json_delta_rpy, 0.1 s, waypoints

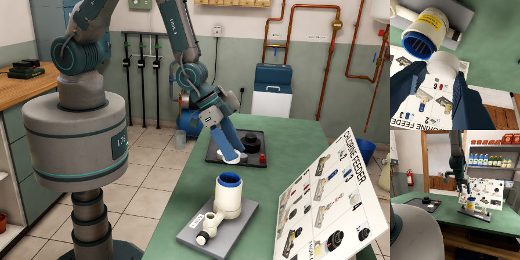R 581 -155 973, 58 -14 -80, 24 97 0, 48. Camera 576 -982 1386, -13 91 -40, 99 16 3

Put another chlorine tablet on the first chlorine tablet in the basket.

{"arm": {"position": {"x": 6.3, "y": -39.5, "z": 10.0}, "rotation": {"roll": -0.2, "pitch": 0.1, "yaw": -7.9}, "grip": 0.43}}
